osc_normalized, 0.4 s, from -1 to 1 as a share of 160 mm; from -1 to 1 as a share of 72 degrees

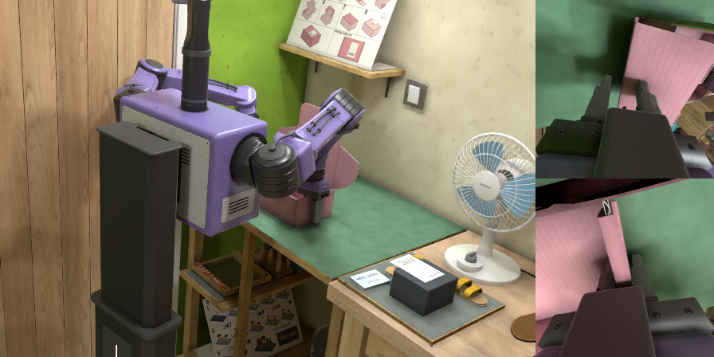R 521 -49 21, -1 -16 -99, -14 -98 15, 22. L 562 228 105, -6 -45 -89, -13 -88 45, 38. Base. Camera -941 -1041 864, 72 58 -38, 66 -75 10

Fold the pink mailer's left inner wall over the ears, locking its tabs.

[0.005, -0.004, 0.001, 0.000, 0.000, 0.000, 0.60, -0.043, -0.283, 0.009, -0.037, 0.004, -0.001, -0.20, 0.000, 0.000, 0.000]
